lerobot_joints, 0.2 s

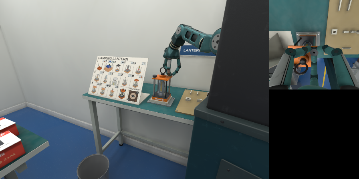R joints -60 25 83 11 -69 163, 313 445 169, 0 0 -100, -24 -97 0, 20, tips 0 -18 152, 16 9 151, -16 9 152. Torso joints 824. Base. Camera -408 41 370, 66 66 -35, 70 -72 -2
{"j1.pos": -60.0, "j2.pos": 24.6, "j3.pos": 82.8, "j4.pos": 11.3, "j5.pos": -69.0, "j6.pos": 163.4, "grip.pos": 13, "thumb_x.pos": 0.0, "thumb_y.pos": -18.0, "thumb_z.pos": 151.8, "index_x.pos": 15.7, "index_y.pos": 9.0, "index_z.pos": 151.3, "middle_x.pos": -16.0, "middle_y.pos": 9.2, "middle_z.pos": 151.5, "t1.pos": 824.5, "forward.pos": 0.0, "left.pos": 0.0, "turn_left.pos": 0.0}

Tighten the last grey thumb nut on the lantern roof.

{"j1.pos": -60.5, "j2.pos": 24.5, "j3.pos": 83.1, "j4.pos": 9.3, "j5.pos": -68.8, "j6.pos": 166.4, "grip.pos": 3, "thumb_x.pos": 0.0, "thumb_y.pos": -5.5, "thumb_z.pos": 145.9, "index_x.pos": 0.3, "index_y.pos": 0.0, "index_z.pos": 142.5, "middle_x.pos": -0.3, "middle_y.pos": 0.0, "middle_z.pos": 142.6, "t1.pos": 824.6, "forward.pos": 0.0, "left.pos": 0.0, "turn_left.pos": 0.0}
